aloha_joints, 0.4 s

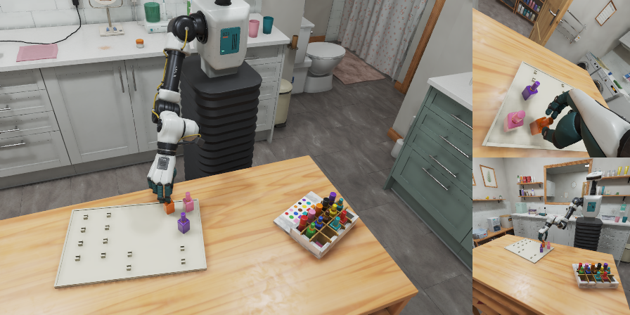R joints 23 24 94 2 -83 32, 535 -429 86, 3 -2 -100, 82 -57 4, 23, tips 15 28 124, 23 66 125, 6 66 125, -10 40 66, -22 39 59. Torso joints 386. Base. Camera 1320 -615 923, -67 37 -64, 44 90 6
[0.408, 0.411, 1.644, 0.033, -1.457, 0.567, 0.24, 0.015, 0.028, 0.124, 0.023, 0.066, 0.125, 0.006, 0.066, 0.125, -0.010, 0.040, 0.066, -0.022, 0.039, 0.059, 0.386, 0.000, 0.000, 0.000]

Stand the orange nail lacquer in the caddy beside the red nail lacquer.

[0.404, 0.411, 1.640, 0.033, -1.449, 0.568, 0.21, 0.016, 0.032, 0.124, 0.022, 0.063, 0.125, 0.005, 0.062, 0.125, -0.010, 0.040, 0.065, -0.021, 0.039, 0.059, 0.386, 0.000, 0.000, 0.000]
